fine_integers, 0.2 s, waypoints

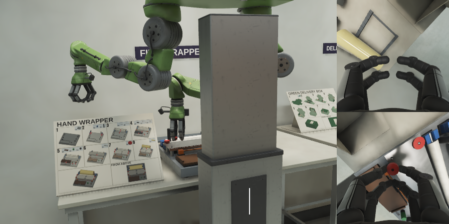R 258 91 142, 2 0 -100, 86 -51 1, 20, tips 18 -18 146, 18 18 146, -18 4 146, -18 -6 146. L 497 493 311, 0 0 -100, -57 82 0, 14, tips 18 15 131, 18 -15 131, -18 -15 130, -18 15 131. Base. Camera -934 522 462, 94 -31 -15, -32 -95 -4
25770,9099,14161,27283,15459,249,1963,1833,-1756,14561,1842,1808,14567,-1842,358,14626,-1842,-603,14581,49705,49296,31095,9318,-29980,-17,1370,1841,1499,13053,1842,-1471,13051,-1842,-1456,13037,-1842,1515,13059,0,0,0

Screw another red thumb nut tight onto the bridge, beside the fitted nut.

25633,9218,13198,27244,15625,218,515,1834,307,13611,1842,-1174,13105,-1842,-2736,12571,-1842,2484,12637,49714,49285,31102,9319,-29982,-32,1373,1841,1534,13051,1842,-1448,13042,-1842,-1467,13030,-1842,1534,13051,7,2,2
